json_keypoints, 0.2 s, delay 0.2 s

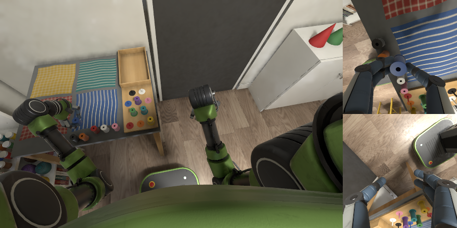R 418 -202 134, 0 0 -100, -87 50 0, 60, tips 0 -39 145, 12 38 146, -12 38 146. L 481 394 113, -1 1 -100, 92 -39 -1, 22, tips 0 19 144, 12 -20 146, -12 -20 146. Base. Camera 94 -11 808, 43 -8 -90, -18 -98 0
{"right": {"points": [418.1, -201.0, 253.6, 452.6, -221.4, 133.7, 383.5, -181.7, 133.6], "thumb": [0.0, -38.9, 145.2], "index": [11.5, 37.9, 146.4], "middle": [-11.5, 37.9, 146.4]}, "left": {"points": [481.2, 393.6, 232.8, 499.7, 386.1, 112.7, 461.3, 402.4, 113.0], "thumb": [0.0, 18.9, 144.3], "index": [11.5, -20.0, 146.2], "middle": [-11.5, -19.8, 145.9]}, "base": [0.0, 0.0, 0.000]}

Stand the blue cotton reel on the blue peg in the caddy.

{"right": {"points": [418.1, -201.2, 253.6, 453.0, -221.6, 133.6, 383.2, -181.4, 133.6], "thumb": [0.0, -39.5, 145.0], "index": [11.5, 38.5, 146.4], "middle": [-11.5, 38.5, 146.4]}, "left": {"points": [526.5, 297.8, 232.6, 538.2, 291.6, 112.6, 513.8, 303.6, 112.6], "thumb": [0.0, 5.4, 139.3], "index": [11.5, -8.2, 142.2], "middle": [-11.5, -8.3, 142.0]}, "base": [0.1, 0.1, 0.000]}
